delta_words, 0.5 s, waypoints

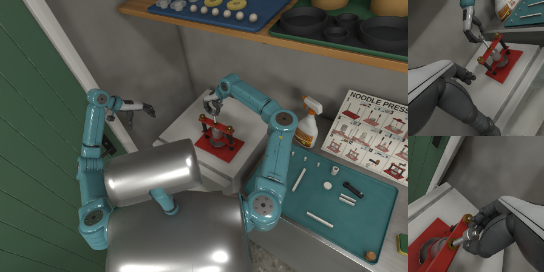R -75 786 814, 1 100 -1, -80 1 60, 21, tips 15 26 124, 24 62 125, 6 62 125. L -397 715 732, 0 100 0, -84 0 -54, 96, tips 15 12 123, 21 -106 124, 4 -106 125. Base. Camera 986, -12 76 64, 99 15 0

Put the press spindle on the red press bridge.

R down 9 tipleft 1 close 15t502515496i499492498m500494497 L right 0 tipaway 0 B500500500
